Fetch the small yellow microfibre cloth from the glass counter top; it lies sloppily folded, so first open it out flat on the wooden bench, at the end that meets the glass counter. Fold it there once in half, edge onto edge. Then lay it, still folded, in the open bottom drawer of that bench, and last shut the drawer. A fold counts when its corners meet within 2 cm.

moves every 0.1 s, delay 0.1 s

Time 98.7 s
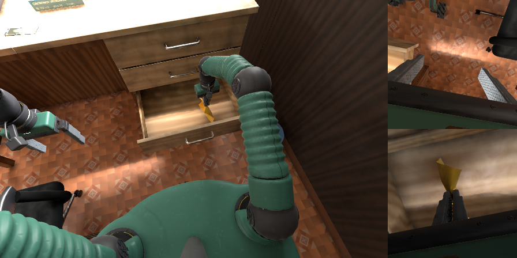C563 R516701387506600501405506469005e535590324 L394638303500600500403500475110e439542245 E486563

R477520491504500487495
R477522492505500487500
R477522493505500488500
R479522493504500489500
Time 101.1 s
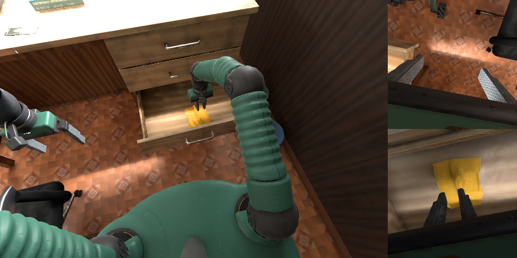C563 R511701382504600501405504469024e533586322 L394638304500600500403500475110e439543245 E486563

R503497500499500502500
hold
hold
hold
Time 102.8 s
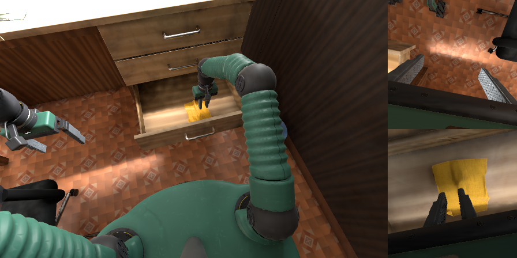C563 R513699382499600500405499469024e538586323 L394638304500600500403500475110e439542245 E486563

R497504511501494499489
R494508520501489499500
R492512527501485498495
R492515530501484498500
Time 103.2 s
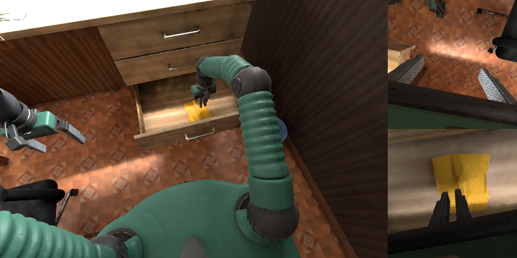C563 R512701387500600500408500461013e537591325 L394638304500600500403500475110e439543245 E486563

R493517527502485498500
R495519518502490499500
R497520510502494500500
R499517505
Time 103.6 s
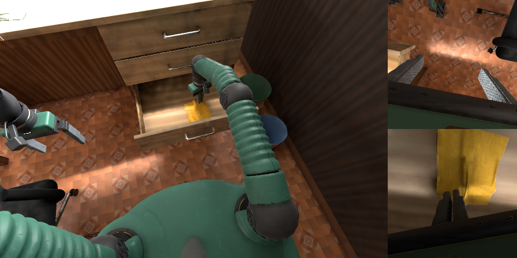C563 R509708397503600501418503443006e532610328 L394638303500600500403500475110e439542245 E486563

R500514502
R500509500
R500504500501500500504
R502500500
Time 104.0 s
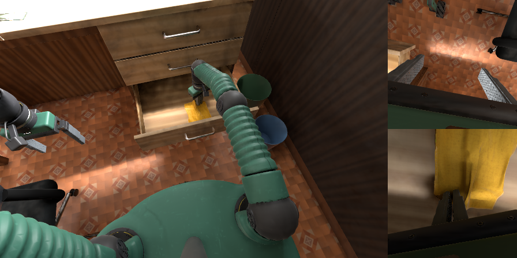C563 R508715399503600502419503442006e530618328 L394638303500600500403500475110e439542245 E486563

R503501500500500500507
R503501501
R503501501500500500506
R504501501
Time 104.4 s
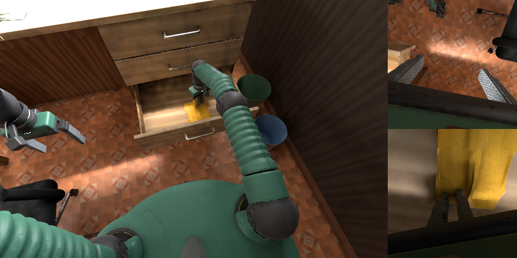C563 R509715400503600502419504442022e531619329 L394638304500600500403500475110e439543245 E486563

R504501501500500500506
R505501502
R505501501500500499504
R504501501500500500500
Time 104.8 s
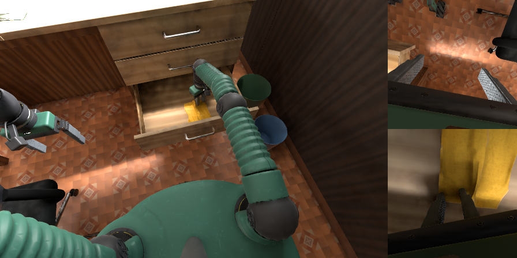C563 R510715401502600502419503441033e531621329 L394638304500600500403500475110e439543245 E486563

R504501500
R503501500499500501500
R502501500499500501500
R501499499499500501500
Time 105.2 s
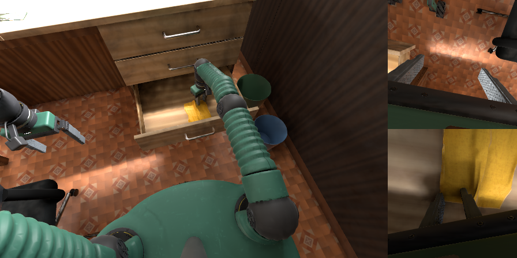C563 R511715401501600501419501441033e531624329 L394638304500600500403500475110e439543245 E486563

R501495499
R502487497500502500500
R502480494500504500495
R503477487500508500497
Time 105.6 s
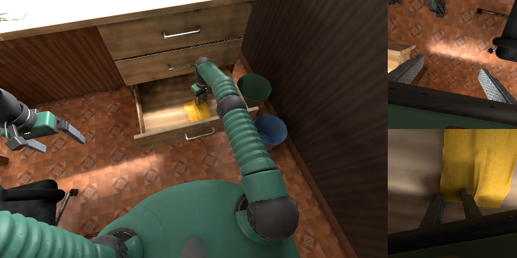C563 R512712400500600500418501443033e533617329 L394638303500600500403500475110e439542245 E486563

R504479481500513500493
R506480477500516500500
R505483475499516501500
R505487479499513501500
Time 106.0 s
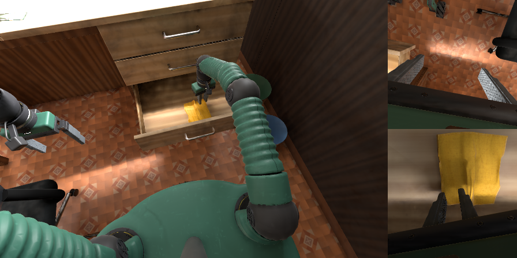C563 R513705394501600501410501456025e536601328 L394638303500600500403500475110e439543245 E486563

R504492486499509500500
R501495493
R500498497499501500500
hold
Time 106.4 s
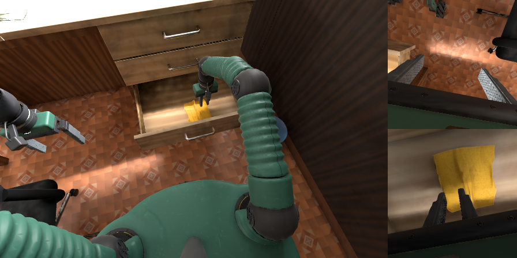C563 R514702388500600501405500469025e537592325 L394638304500600500403500475110e439543245 E486563

hold
hold
R502500494500501500495
R504502487501501499486
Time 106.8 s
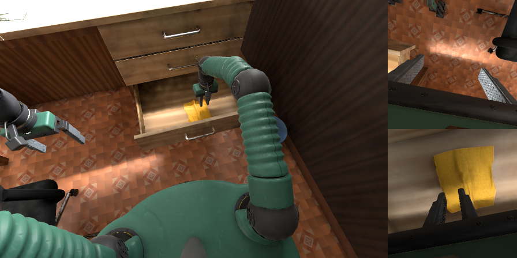C563 R514702388500600500405500469025e538592325 L394638304500600500403500475110e439542245 E486563

R508506477501501498500
R510509470501502498496
R511513470
R509515475500502499500
